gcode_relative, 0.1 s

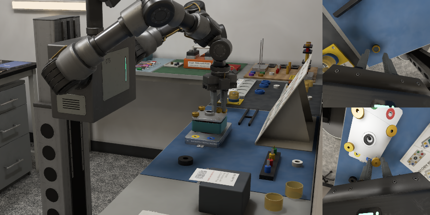R 525 18 122, 0 0 -100, 76 65 0, 25. L 424 392 49, 0 0 -100, -62 -79 0, 38. Base. Camera 908 -1486 566, -36 89 -28, 93 37 0

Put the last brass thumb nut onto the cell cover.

T1 G91 G1 X-0.7 Y-0.2 Z-2.9 A0.0 B0.0 C0.0 S20.1
